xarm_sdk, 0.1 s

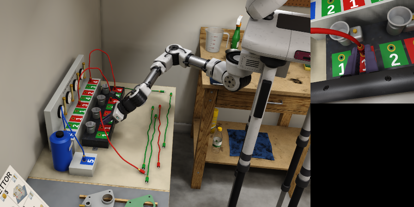R 798 263 82, 71 19 -68, 26 -97 0, 12. Base. Camera 166 1473 1087, 25 -80 -55, -94 -33 5
arm.set_servo_cartesian([798.1, 262.7, 81.9, 179.9, -47.3, 14.9])
arm.set_gripper_position(91)
base.move(0.0, 0.0, 0.0)

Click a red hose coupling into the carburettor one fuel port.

arm.set_servo_cartesian([797.6, 262.6, 76.2, 180.3, -48.0, 14.6])
arm.set_gripper_position(0)
